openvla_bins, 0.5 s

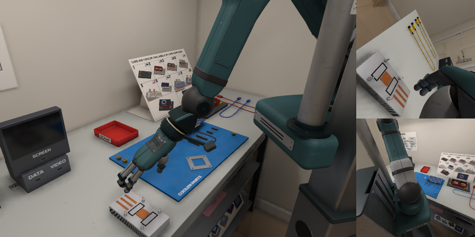R -86 150 595, -27 71 65, -75 27 -61, 88, tips 15 -5 124, 22 98 126, 5 99 125. Base. Camera 478, 2 -90 -43

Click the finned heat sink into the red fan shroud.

123 144 95 138 98 123 235 128 128 128 128 128 128 128 128 128 128 128 128
